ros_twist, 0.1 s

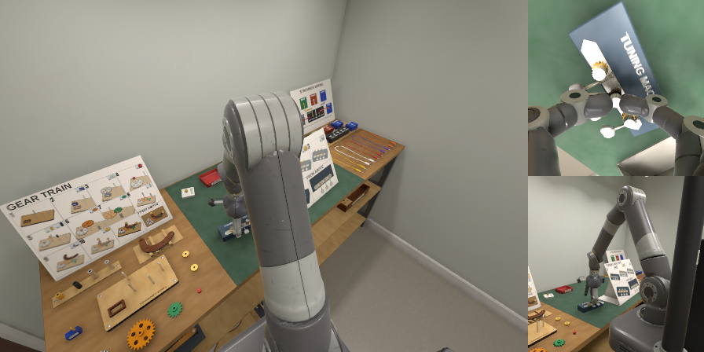R 520 -88 48, 0 0 -100, 85 -52 0, 6, tips 0 -16 156, 30 116 164, 0 14 159, -30 117 163. Base. Camera 12 112 766, 65 -40 -65, -53 -85 0

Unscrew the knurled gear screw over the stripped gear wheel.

twist: {linear: {x: 0.000, y: 0.000, z: 0.000}, angular: {x: 0.00, y: -0.01, z: 2.07}}
gripper: {position: 0.000}
thumb: {thumb_x: 0.000, thumb_y: -0.010, thumb_z: 0.017}
index: {index_x: 0.000, index_y: -0.023, index_z: 0.012}
middle: {middle_x: 0.000, middle_y: 0.020, middle_z: 0.015}
ring: {ring_x: 0.000, ring_y: -0.026, ring_z: 0.014}
cmd_vel: {linear: {x: 0.000, y: 0.000}, angular: {z: 0.00}}
